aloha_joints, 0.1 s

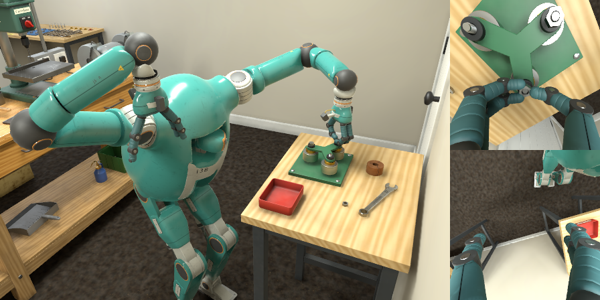R joints 170 103 -95 123 137 -115 -28, 280 -299 1161, 0 0 -100, 0 100 0, 126, tips 0 -75 146, 12 74 147, -12 74 147. L joints 100 97 -69 113 -77 88 -166, 444 357 934, -1 0 -100, -89 45 1, 6, tips 0 15 129, 12 -8 131, -12 -8 131. Torso joints 402. Base. Camera 957 -749 1591, -61 62 -50, 73 68 -5
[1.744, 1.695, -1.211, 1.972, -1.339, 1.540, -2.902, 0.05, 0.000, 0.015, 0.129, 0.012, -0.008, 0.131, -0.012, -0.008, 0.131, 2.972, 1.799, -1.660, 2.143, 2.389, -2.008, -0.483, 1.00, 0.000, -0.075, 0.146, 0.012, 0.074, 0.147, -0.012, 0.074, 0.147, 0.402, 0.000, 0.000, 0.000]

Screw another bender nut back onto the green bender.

[1.745, 1.692, -1.209, 1.970, -1.338, 1.543, -2.857, 0.00, 0.000, 0.012, 0.128, 0.012, -0.004, 0.129, -0.012, -0.005, 0.129, 2.971, 1.800, -1.661, 2.143, 2.388, -2.008, -0.484, 1.00, 0.000, -0.075, 0.146, 0.012, 0.074, 0.147, -0.012, 0.074, 0.147, 0.402, 0.000, 0.000, 0.000]
